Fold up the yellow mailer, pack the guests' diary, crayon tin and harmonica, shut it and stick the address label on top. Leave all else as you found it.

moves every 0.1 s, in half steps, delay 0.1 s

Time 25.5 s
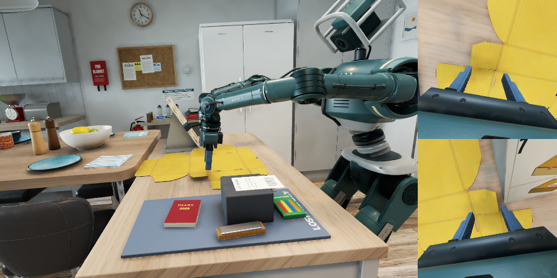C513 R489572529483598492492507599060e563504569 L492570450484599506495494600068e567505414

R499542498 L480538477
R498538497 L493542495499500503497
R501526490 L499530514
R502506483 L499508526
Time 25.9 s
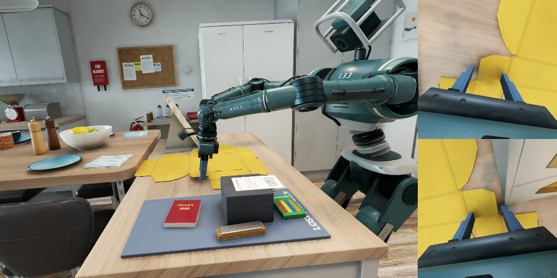C513 R489579528483598492492507599060e562508568 L489577447482598506495493600062e566510415

R503490480 L498488524
R500474484 L498472517e501482511
R499460473e496476484 L499458526e500474516
R496454464 L499454535503502501497e498472522
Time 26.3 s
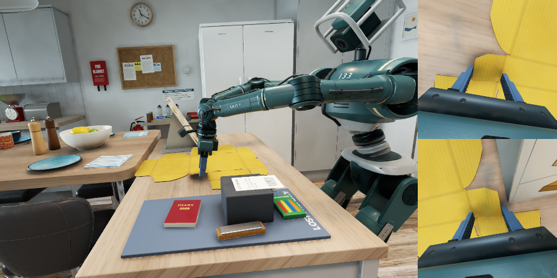C513 R489575525483598493493506600061e562505566 L489572451482598505494494600062e566508418

R494454453 L498458545e498480529
R493462451497498499500 L497464548
R492466457490498499500 L497468543509502500500
R494474464483498498497 L497474536516502500497
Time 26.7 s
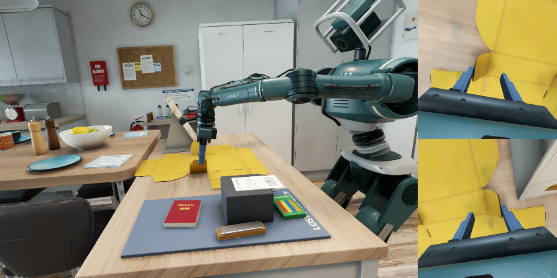C513 R488567516483598490492509599060e561502560 L488564460482598508495491600059e566504424

R495486466481496499500 L498486533519502501500
R495500466481496499497 L499500535519504501497
R496512461477496499500 L497512540523504501500
R501522456474496499497 L498520545526504501497
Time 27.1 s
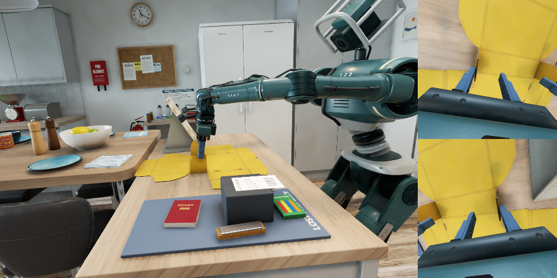C513 R487566509485596476490523597054e560505559 L488563467482596522498477597053e566506424

R502532458474496499500 L498530545529504502500
R502542462477496499497 L499540539526504501497
R502548471479496500500 L499548526521504500500
R501546481484496500497 L499546519514504501497
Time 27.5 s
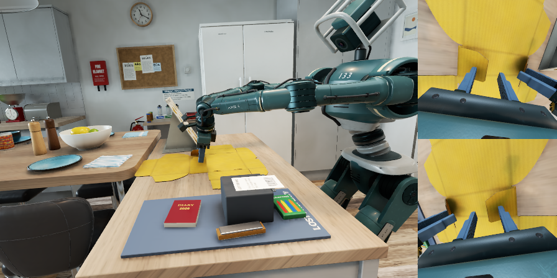C513 R487573501487590459487539591048e560513559 L487571475482590539501460592047e566514423

R501530493490498499500 L500530509508502502500
R501512497497500499497 L499510503504500500497
L501506502502500499500
R500510496499500498497 L500506504500500500497
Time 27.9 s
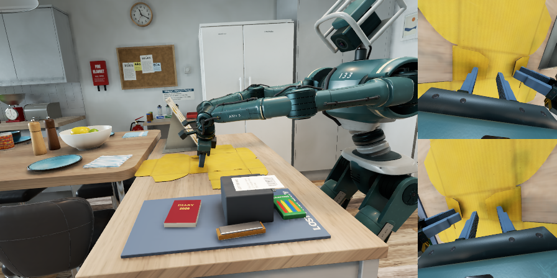C513 R487576500487589456487542590042e560516559 L487574476481589543502457590042e566517423

hold
R501508493497498499497 L500504504502500499497
hold
R502508492498500501497 L500504504502502499497
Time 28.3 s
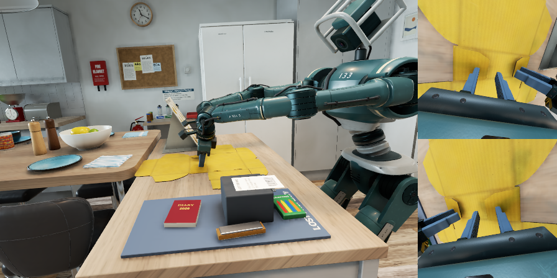C513 R487576501487589456487543590037e560516559 L487574476481589542502457590036e566517422

hold
R502506492499500498496 L501504506500500500497
hold
hold
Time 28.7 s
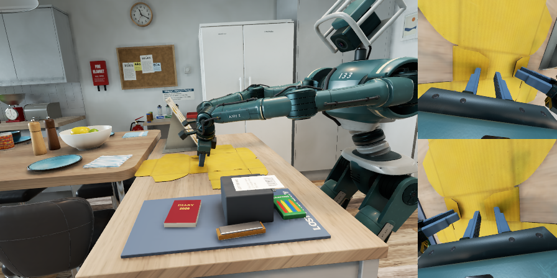C513 R487576501487589457487542590031e560516559 L487574476481589542502458591031e566517422

R501506490497498499500 L531490501488500491540e500470491
Re500500496 L564480499473498481540
L584484499458496473540
R500504500502500499505 L587496504452496472535
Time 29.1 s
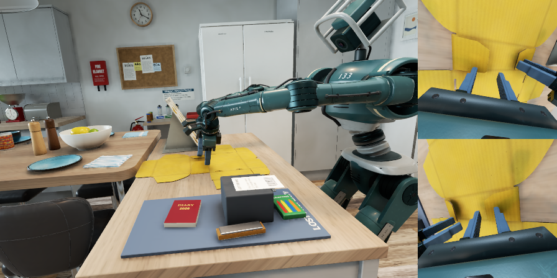C513 R487576500487589456486543589030e560516559 L498571476491596527497473596054e566509422

R496498509516504496500 L589512512455498482500
R489492522533508493497 L585526512463498491500
R485482531540510494500 L557532507477498497500
R486478536537508497497 L525534504490500499500
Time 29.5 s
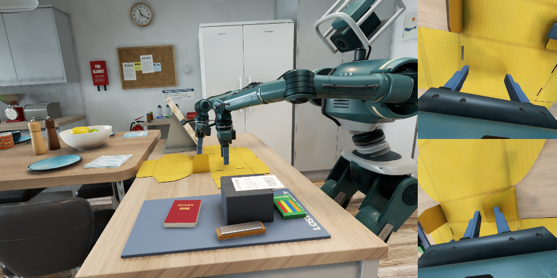C513 R486575503489596473491526596030e558512551 L514576478499600501493499600080e566505426

R487480542534506499500 L505534502e499510510
R487482546528502500497 L501532502
R487486546523500501500 L500526500
R485492547522500502497
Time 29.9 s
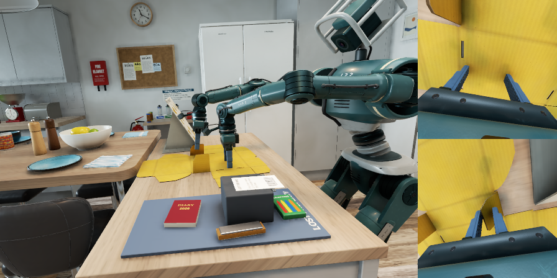C513 R483570512488599494493506600024e558508545 L515579479499600501494499600079e566505427

R489498529
R493500513504500500497
hold
R497504499500500500497
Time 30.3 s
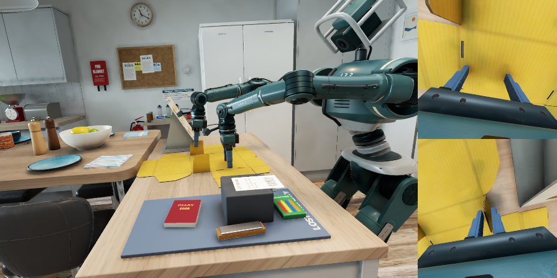C513 R482570516488599499493500600018e558508544 L515579479499600501494499600079e566506427

hold
R497504499500500500497
hold
R497504502500500500497
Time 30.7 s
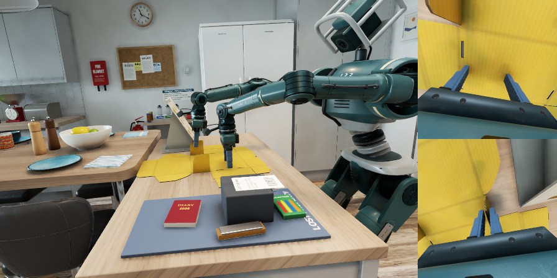C513 R482570516487599499493500600012e558508545 L515579479499600501494499600079e566506427

R497502502
R496502500499500498497
R497502499
hold
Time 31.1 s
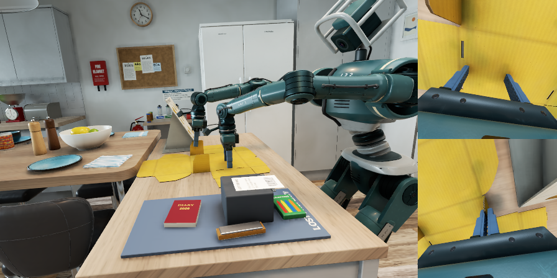C513 R482570517488599500493500600004e558508545 L515579479499600501494499600079e566506427

hold
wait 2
R509496495498502508500e503470542
R520490495498502517500
R533486498497502523500
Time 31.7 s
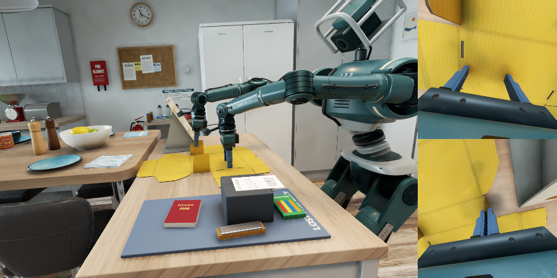C513 R483569517483599500493498600004e559503552 L515579479499600501494499600079e566505427

R542486497496502525500
R548492496495500524500
R554500495494500517500
R558508493493500508500
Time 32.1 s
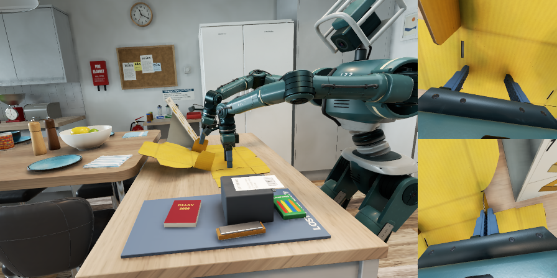C513 R491567518464593500493497600004e564495568 L515579479499600501494499600080e566505427

R559520490
R555530492495500496507e511496524
R552540494494500494500e508502518
R543552494495498487500e501514511
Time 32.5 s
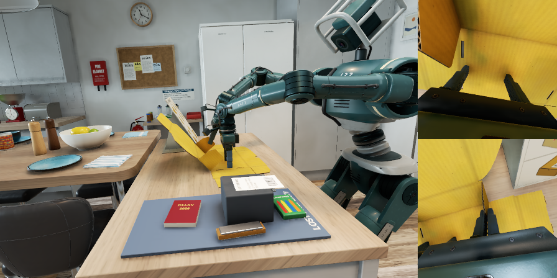C513 R501569518460592500494498600005e567493574 L515579479499600501494499600080e566505427

R526560497497498474500e492526493
R511564496499498462500
R503566496499498457500
R499556494498498464500 L506512499497500499497
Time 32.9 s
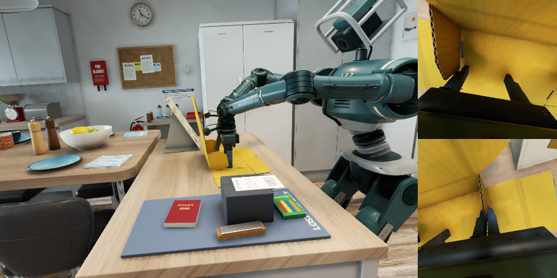C513 R507578519477597500495499600005e565499570 L515579479499600501494499600080e566506427

R500540496500498479500 L522478494497500502500
L538454490497502511497
L547458490499500526500
L557486491498500538497e521426452
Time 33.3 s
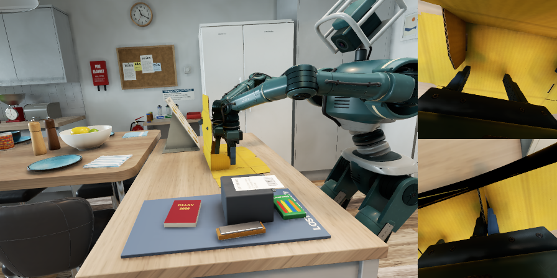C513 R507580518489599500495500600004e563501568 L520573478493600499494500600074e567497419

L569502491498500545500
L578504488498502549497
L584506487497502552500
L587506488498500554497
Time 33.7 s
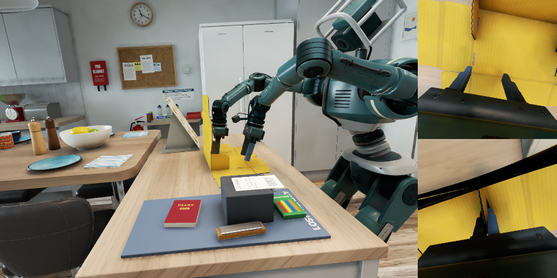C513 R507580518489599500495500600004e563501568 L536572475459591497494501600068e572482416

L584506490500500553500
L582506491500500553497
L559504494501500538500e484534557
L523502501501500518497
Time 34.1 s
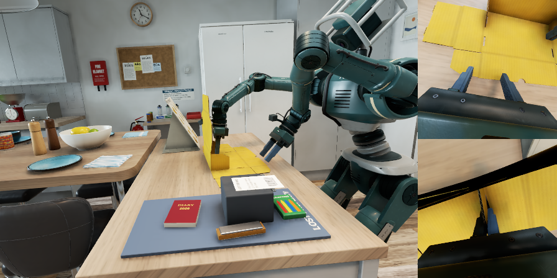C513 R507580518489599500495500600004e563501568 L554573473428570495494501600062e570484427

hold
L496502500500500500497
hold
L497504499499500498497
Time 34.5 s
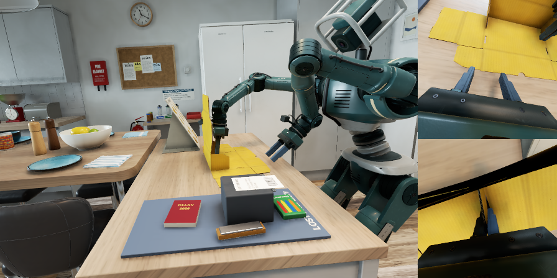C513 R507580518489599500495500600004e563501568 L555573473425566496494500600056e570485428

hold
L496502500500500500497
L496502500
L496502500502500499497
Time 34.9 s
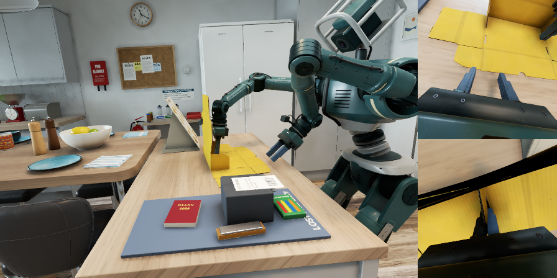C513 R507580518489599500495500600004e563501568 L555573473425566495494500600050e570485428

hold
L497502499499500498497
R501530497501496497490 L497502499499500498460
R501530497494496497500 L498506508500496500460
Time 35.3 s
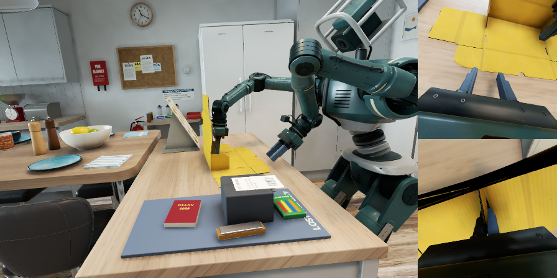C513 R507580518489599500495500600004e563501568 L555573473425567495494500600039e570485428

R501530497485498494500 L499512519500492500465
R501530497478496494500 L502516529500490500500
R501530497474496494500 L503514530500490500500e489542525
R501532497479496496500 L486512519e489538501
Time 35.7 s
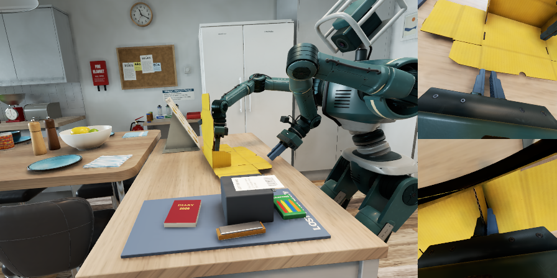C513 R507580518490599490495510599003e565503573 L556575477426566491489500599003e568491433

R501532497 L459508505
R501534497502498499500 L452500497
R501534497513498499500 L468494500
R503534496519496501500 L480490505500498500500
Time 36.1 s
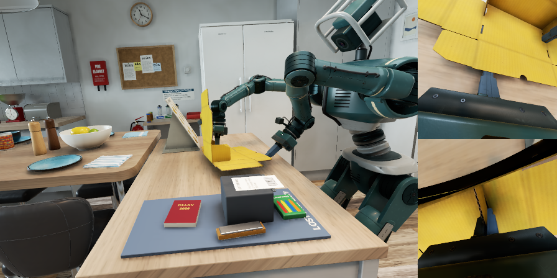C513 R507580518491599486495514599003e565503573 L550576478426567490487500599000e568493430

R503534496523496501500 L482488508
R503534496519496501500 L472478516503500498500
L457468526508502493500
L447464532517502486500
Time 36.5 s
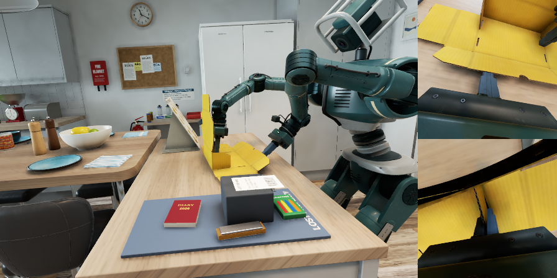C513 R506580518489599498495502600003e563502569 L548573480427567490486500599000e568491429

L442466535527502478500e507484439
R502532499503494498500 L435474527535502473500e507496427
L429482521539506471500
L428498511533508470500
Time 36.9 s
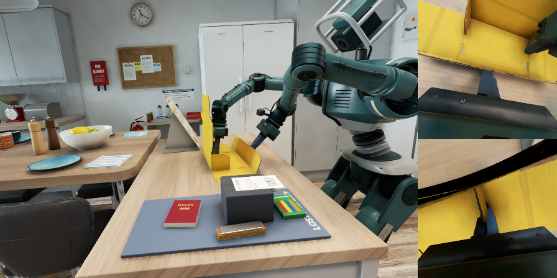C513 R506580518488599499496500600003e563501568 L536566487440579507486481597000e569490415

L431516500524510468500
L446534494514512460500
L471548493510514453500
L491558496507516448500
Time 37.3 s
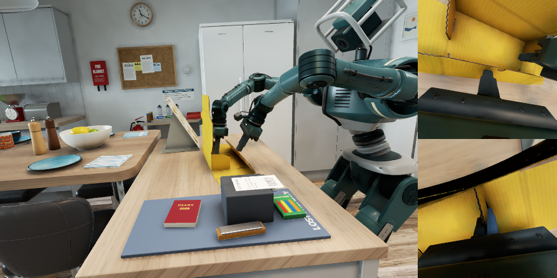C513 R506580518488599499496500600003e563501568 L525568487459588522487470595000e569495408

L498566497505516444500
L503568496503514457500
L505564497500508475500
hold
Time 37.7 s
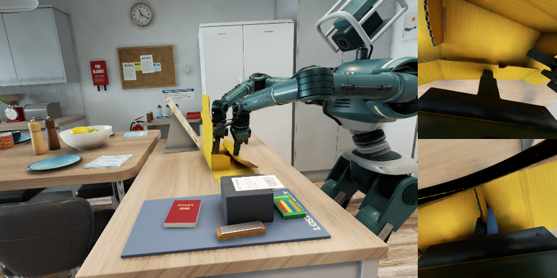C513 R506580518488599499496500600003e563502568 L523572487490594532488467594000e568505409

hold
hold
hold
hold
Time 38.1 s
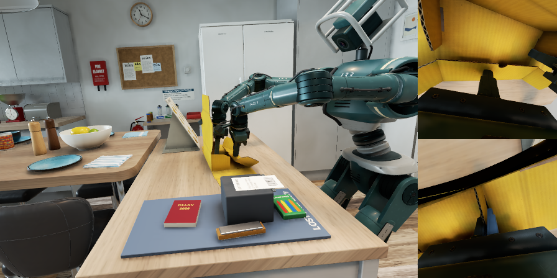C513 R506580518488599499496500600003e563502568 L523573487491594532488467594000e568507409

hold
hold
hold
hold
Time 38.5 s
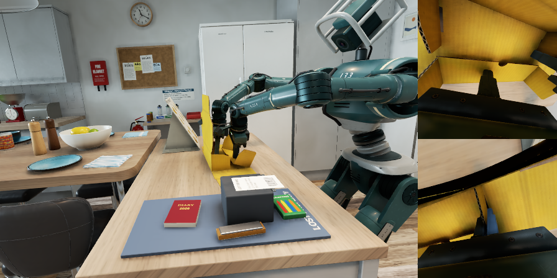C513 R506580518488599499496500600003e563502568 L523575487492594532488467594000e568507409

hold
hold
hold
hold
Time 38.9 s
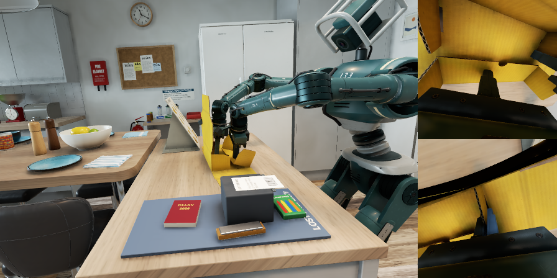C513 R506580518488599499496500600003e563502568 L523575487492594532488467594000e568507409

hold
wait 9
L512532498496500493500
L513514499492494511500
L513494499492488530500
